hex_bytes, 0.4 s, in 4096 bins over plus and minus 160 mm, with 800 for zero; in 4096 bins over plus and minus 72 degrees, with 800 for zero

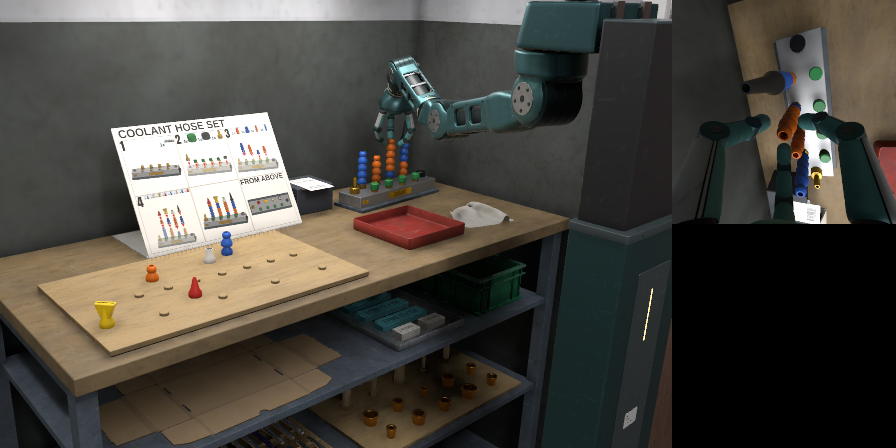R 168 382 1983, -3 97 23, 5 24 -97, 39, tips 0 -27 152, 24 14 153, -24 14 153. Base. Camera 548, 1 31 95, 100 -2 0

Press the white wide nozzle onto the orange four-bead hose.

5CFA6D6687E97E476DBD9800800800800800800800800800800800800
